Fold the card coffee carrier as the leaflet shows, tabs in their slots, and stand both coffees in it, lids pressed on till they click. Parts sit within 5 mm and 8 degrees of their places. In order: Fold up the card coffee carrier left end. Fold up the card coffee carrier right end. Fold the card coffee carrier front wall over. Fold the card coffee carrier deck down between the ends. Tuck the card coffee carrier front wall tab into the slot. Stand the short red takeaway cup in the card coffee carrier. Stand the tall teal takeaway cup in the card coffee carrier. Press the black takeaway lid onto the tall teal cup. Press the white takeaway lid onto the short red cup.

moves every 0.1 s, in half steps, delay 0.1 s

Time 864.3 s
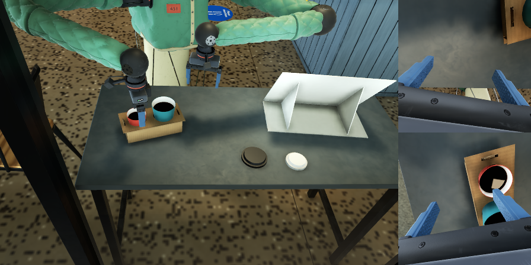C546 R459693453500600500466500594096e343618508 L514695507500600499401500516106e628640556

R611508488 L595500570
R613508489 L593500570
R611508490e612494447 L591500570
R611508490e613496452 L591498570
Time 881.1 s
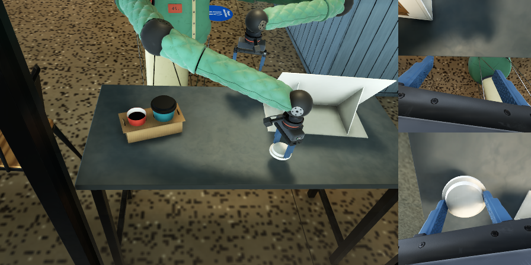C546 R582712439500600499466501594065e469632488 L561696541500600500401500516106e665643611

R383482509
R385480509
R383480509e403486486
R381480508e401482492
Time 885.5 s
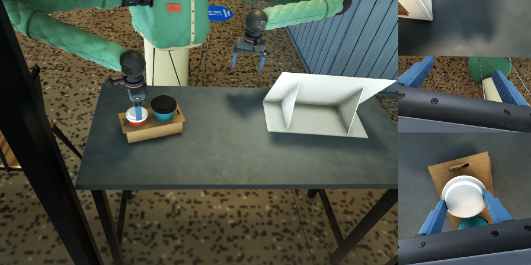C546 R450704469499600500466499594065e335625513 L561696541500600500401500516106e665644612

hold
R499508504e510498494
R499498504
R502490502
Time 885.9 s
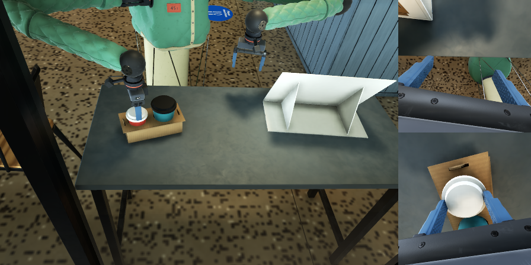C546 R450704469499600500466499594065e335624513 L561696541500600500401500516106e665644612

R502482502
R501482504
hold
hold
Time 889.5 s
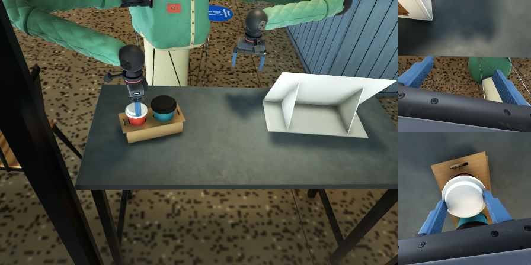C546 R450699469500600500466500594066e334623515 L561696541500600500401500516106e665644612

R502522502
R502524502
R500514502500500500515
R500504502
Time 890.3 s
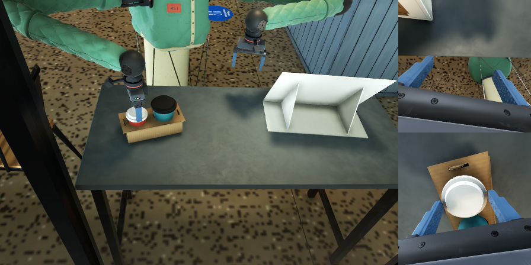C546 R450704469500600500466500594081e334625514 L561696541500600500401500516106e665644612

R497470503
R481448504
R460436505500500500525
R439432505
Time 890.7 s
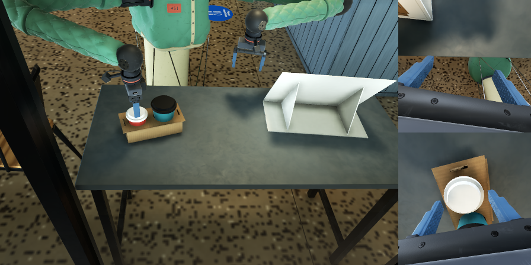C546 R447697469500600500466500594081e333623516 L561696541500600500401500516106e665644612

R429436507e455504545
R425436506e457506546
R427436504e459510544
R429438505e464512541
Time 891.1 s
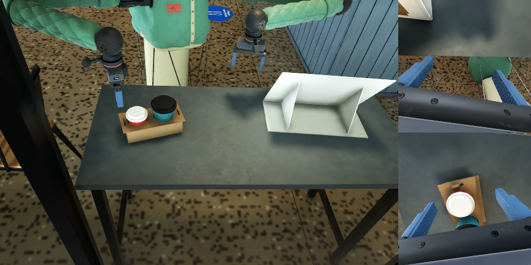C546 R432684470500600500466500594106e322625527 L561695541500600500401500516106e665644612

R438446504
R454456504
R470472504
R487486503
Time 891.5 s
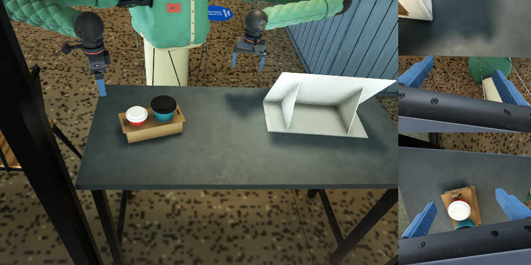C546 R421674471500600500466500594106e313628536 L561695541500600500401500516106e665644612

hold
hold
hold
hold
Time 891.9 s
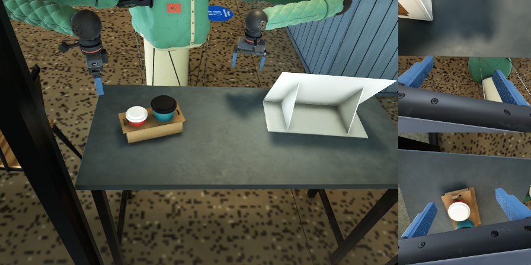C546 R419673471500600500466500594106e313629537 L561696541500600500401500516106e665644612

hold
R501496504
hold
hold
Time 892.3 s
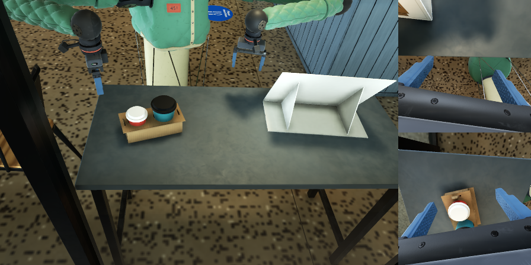C546 R419673471500600500466500594106e313629537 L561696541500600500401500516106e665644612

hold
hold
hold
hold
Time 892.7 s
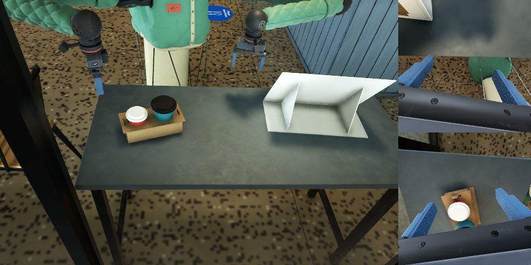C546 R419673471500600500466500594106e313629537 L561696541500600500401500516106e665644612

hold
hold
hold
hold
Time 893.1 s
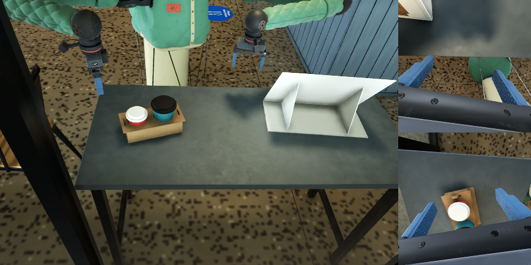C546 R419673471500600500466500594106e313629537 L561696541500600500401500516106e665644612

hold
hold
hold
hold
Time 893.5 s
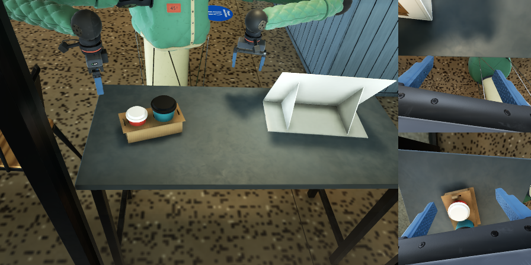C546 R419673471500600500466500594106e313629537 L561696541500600500401500516106e665644612

hold
hold
hold
hold
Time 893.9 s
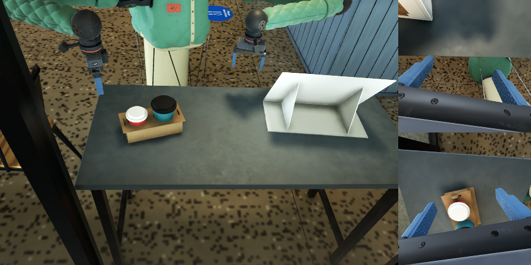C546 R419673471500600500466500594106e313629537 L561696541500600500401500516106e665644612

done
